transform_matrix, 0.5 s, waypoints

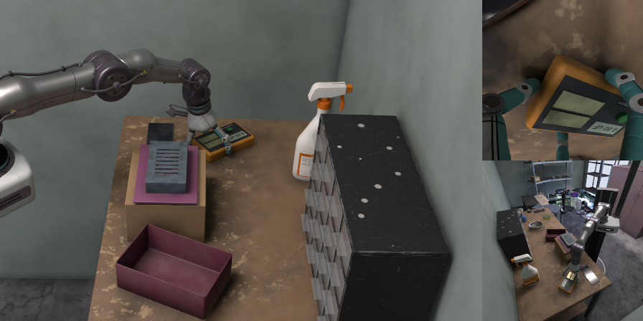R 614 -107 20, 21 -4 -98, 96 -17 21, 87, tips 0 -34 123, 49 28 123, -51 30 123. Camera -407 -1090 1056, 61 51 -61, 68 -73 6
matrix: 0.175 0.962 0.208 0.614 0.985 -0.170 -0.041 -0.107 -0.004 0.212 -0.977 0.020; gripper: 0.087; thumb: 0.000 -0.034 0.123; index: 0.049 0.028 0.123; middle: -0.051 0.030 0.123

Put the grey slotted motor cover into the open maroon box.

matrix: 0.175 0.961 0.212 0.613 0.985 -0.170 -0.042 -0.105 -0.004 0.216 -0.976 0.039; gripper: 0.119; thumb: 0.000 -0.067 0.124; index: 0.059 0.035 0.123; middle: -0.060 0.035 0.123
